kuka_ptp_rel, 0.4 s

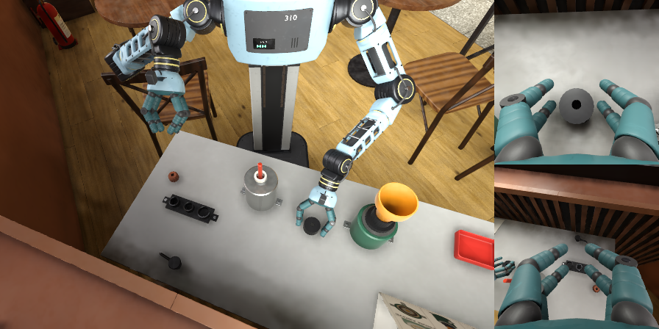R joints 46 62 -16 137 55 -103 142, 474 -286 391, 74 -9 -67, -12 -99 0, 23, tips 19 -20 131, 19 20 131, -19 20 131, -19 -20 131. L joints 37 36 -62 88 23 -36 125, 602 108 39, 69 -32 -65, -42 -91 0, 64, tips 19 40 131, 19 -40 131, -19 -40 131, -19 40 131. Torso joints 720. Base. Camera 921 -40 960, -51 -6 -86, -3 100 -5

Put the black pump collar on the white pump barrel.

R: GRIP(22.8)
L: PTP_REL {A1 -0.05, A2 0.00, A3 0.01, A4 0.06, A5 -0.09, A6 -0.02, A7 0.06}
L: GRIP(53.4)
L: SET_thumb({thumb_x 0.0, thumb_y -5.0, thumb_z -0.1})
L: SET_index({index_x 0.0, index_y 5.7, index_z -0.2})
L: SET_middle({middle_x 0.0, middle_y 5.8, middle_z -0.2})
L: SET_ring({ring_x 0.0, ring_y -5.8, ring_z -0.2})
